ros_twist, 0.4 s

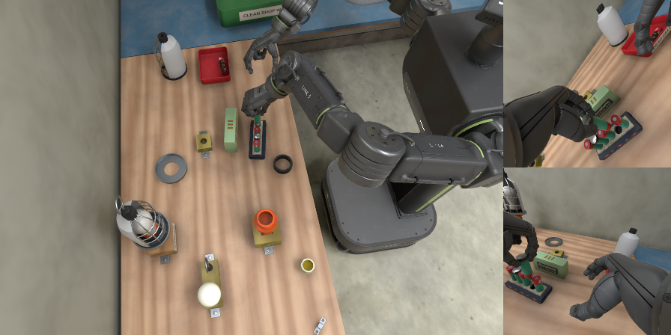R 498 -224 127, 9 52 -85, 98 -18 0, 54, tips 12 6 104, 19 72 105, 6 73 105, -8 34 55, -18 33 50. L 534 -82 124, 2 11 -99, -98 19 0, 11, tips 12 -27 104, 20 -51 105, 5 -51 105, -8 -35 47, -18 -34 43. Base. Camera 594 453 959, -2 -41 -91, -99 14 -4

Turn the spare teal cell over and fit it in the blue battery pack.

right_twist: {linear: {x: 0.001, y: -0.001, z: 0.000}, angular: {x: 0.00, y: 0.00, z: 0.00}}
right_gripper: {position: 0.053}
right_thumb: {thumb_x: 0.000, thumb_y: 0.000, thumb_z: 0.000}
right_index: {index_x: 0.000, index_y: 0.000, index_z: 0.000}
right_middle: {middle_x: 0.000, middle_y: 0.000, middle_z: 0.000}
right_ring: {ring_x: 0.000, ring_y: 0.000, ring_z: 0.000}
right_little: {little_x: 0.000, little_y: 0.000, little_z: 0.000}
left_twist: {linear: {x: 0.000, y: 0.001, z: -0.074}, angular: {x: -0.01, y: 0.00, z: 0.00}}
left_gripper: {position: 0.000}
left_thumb: {thumb_x: 0.000, thumb_y: 0.000, thumb_z: 0.000}
left_index: {index_x: 0.000, index_y: 0.000, index_z: 0.000}
left_middle: {middle_x: 0.000, middle_y: 0.000, middle_z: 0.000}
left_ring: {ring_x: 0.000, ring_y: 0.000, ring_z: 0.000}
left_little: {little_x: 0.000, little_y: 0.000, little_z: 0.000}
cmd_vel: {linear: {x: 0.000, y: 0.000}, angular: {z: 0.000}}
